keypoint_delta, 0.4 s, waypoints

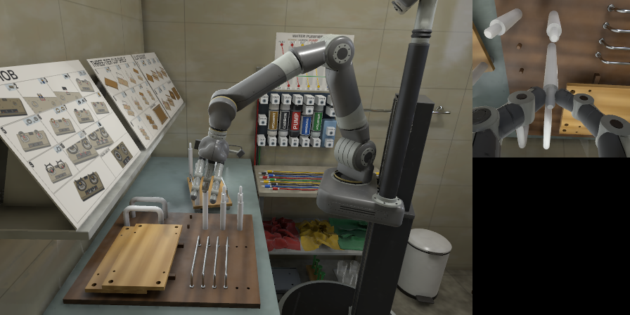R -90 457 1000, -20 98 0, 0 0 -100, 8, tips 0 -18 176, 30 125 157, 0 14 179, -30 125 157. Camera 647, 1 33 94, 100 -3 0

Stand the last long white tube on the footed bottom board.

R500498500500500491500500508t500508496i500493506m500485493r500492507
